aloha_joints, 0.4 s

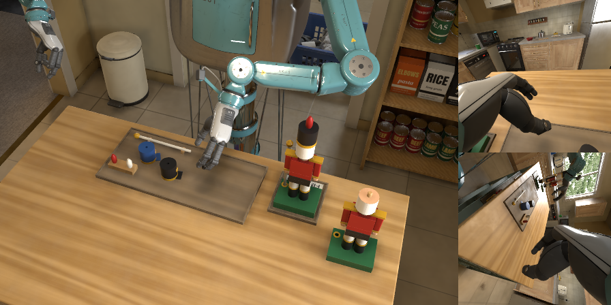R joints 99 99 -120 107 127 -31 -110, 391 -448 1091, 56 -14 -82, 24 97 0, 18, tips 15 24 125, 15 70 125, 7 43 74. L joints 53 37 -75 115 13 -77 119, 495 96 1076, 29 -45 -84, -85 -52 -1, 62, tips 15 -8 124, 21 -85 125, 4 -85 125. Torso joints 482. Base. Camera 1231 488 1972, -62 -27 -73, -39 92 -1
[0.923, 0.645, -1.302, 2.004, 0.229, -1.345, 2.071, 0.64, 0.015, -0.008, 0.124, 0.021, -0.085, 0.125, 0.004, -0.085, 0.125, 1.724, 1.728, -2.094, 1.868, 2.223, -0.541, -1.926, 0.18, 0.015, 0.024, 0.125, 0.015, 0.070, 0.125, 0.007, 0.043, 0.074, 0.482, 0.000, 0.000, 0.000]

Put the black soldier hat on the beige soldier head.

[0.829, 0.497, -1.417, 1.812, 0.082, -1.065, 2.036, 0.64, 0.016, -0.009, 0.124, 0.021, -0.085, 0.125, 0.004, -0.085, 0.125, 1.724, 1.728, -2.095, 1.868, 2.224, -0.540, -1.927, 0.19, 0.015, 0.023, 0.125, 0.015, 0.070, 0.125, 0.006, 0.044, 0.073, 0.482, 0.000, 0.000, 0.000]
